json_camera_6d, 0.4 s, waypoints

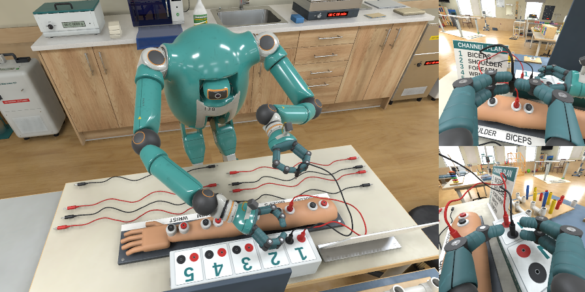R 181 234 718, 94 33 -5, -26 64 -72, 22, tips 0 -20 129, 12 19 131, -12 19 130. L 232 76 768, 30 78 -54, -95 21 -22, 4, tips 0 12 129, 12 -8 130, -12 -11 131. Base. Camera 780, -1 -74 -67
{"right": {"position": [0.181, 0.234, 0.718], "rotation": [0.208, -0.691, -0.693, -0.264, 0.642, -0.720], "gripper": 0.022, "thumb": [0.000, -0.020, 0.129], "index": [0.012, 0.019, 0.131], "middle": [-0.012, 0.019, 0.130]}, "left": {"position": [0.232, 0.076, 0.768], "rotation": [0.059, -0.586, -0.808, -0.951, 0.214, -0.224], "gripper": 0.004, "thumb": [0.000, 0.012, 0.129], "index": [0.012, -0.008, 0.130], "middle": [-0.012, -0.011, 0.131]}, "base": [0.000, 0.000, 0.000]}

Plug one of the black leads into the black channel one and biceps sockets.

{"right": {"position": [0.140, 0.160, 0.694], "rotation": [0.354, -0.667, -0.655, -0.242, 0.611, -0.754], "gripper": 0.022, "thumb": [0.000, -0.020, 0.129], "index": [0.012, 0.019, 0.131], "middle": [-0.012, 0.019, 0.130]}, "left": {"position": [0.229, 0.078, 0.767], "rotation": [0.059, -0.586, -0.808, -0.951, 0.214, -0.225], "gripper": 0.000, "thumb": [0.000, -0.003, 0.119], "index": [0.012, 0.003, 0.123], "middle": [-0.012, 0.004, 0.123]}, "base": [0.000, 0.000, 0.000]}
